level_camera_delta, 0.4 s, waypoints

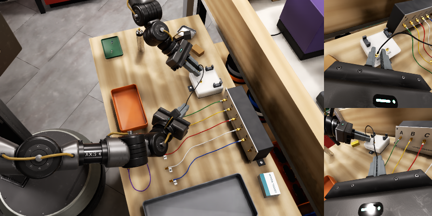R 64 879 522, 50 34 79, 84 0 -54, 1. L 122 901 697, 74 59 -32, -40 0 -92, 15. Camera 1758, -1 86 51, 100 1 0

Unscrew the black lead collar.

R500500500500500500499 L501499501499590500500
